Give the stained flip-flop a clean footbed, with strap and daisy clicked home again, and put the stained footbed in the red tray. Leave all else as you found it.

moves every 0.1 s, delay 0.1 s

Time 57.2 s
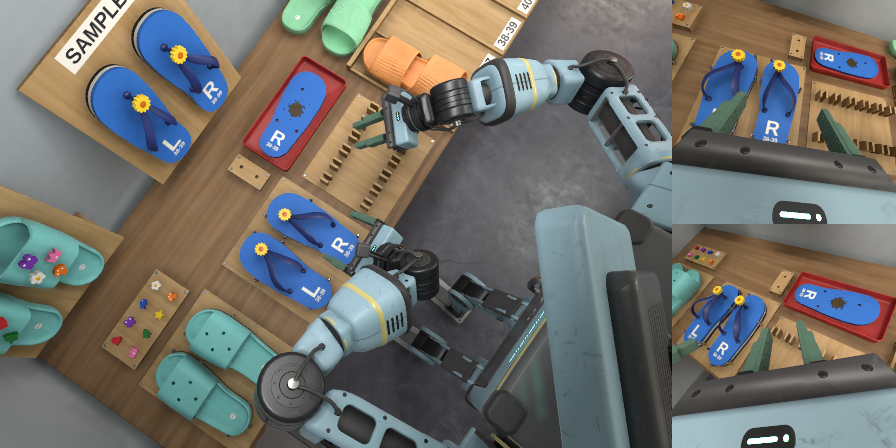C581 R511730334422562492490500599034e629707353 L502738281435564541554500584096e482671216

hold
L500500500
hold
hold
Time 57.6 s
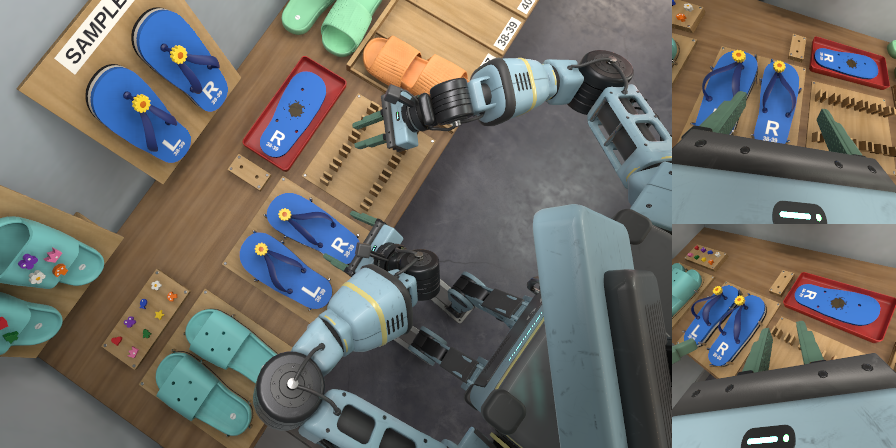C581 R511730334421561492490500599034e629707353 L502738281435564541554501584096e482671216

hold
hold
hold
hold
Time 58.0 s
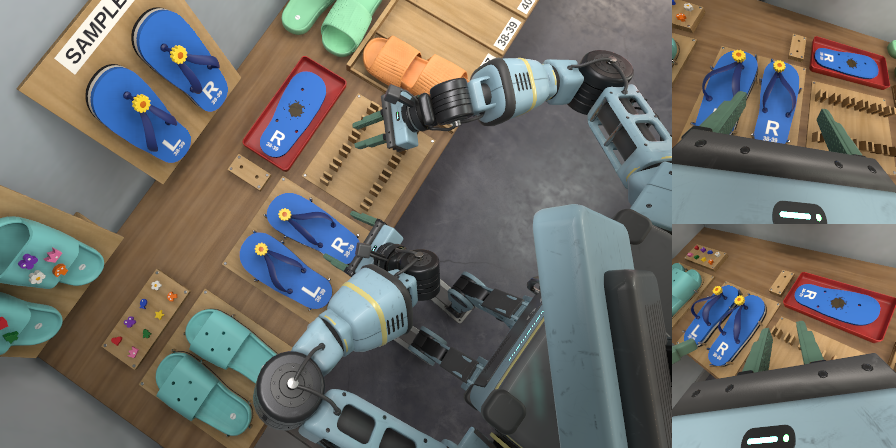C581 R511730334422561492490500599034e629707353 L502738281435564541554501584096e482671216

hold
hold
hold
hold
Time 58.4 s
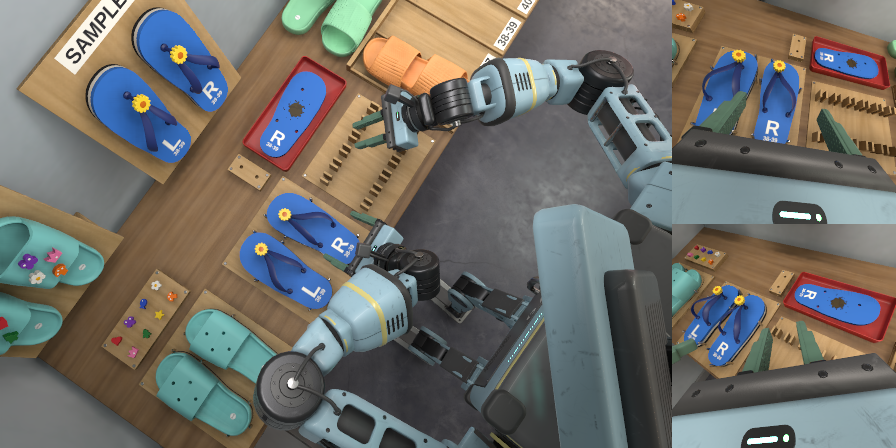C581 R511730334422561492490500599034e629707353 L502738281435564541554501584096e482671216

done
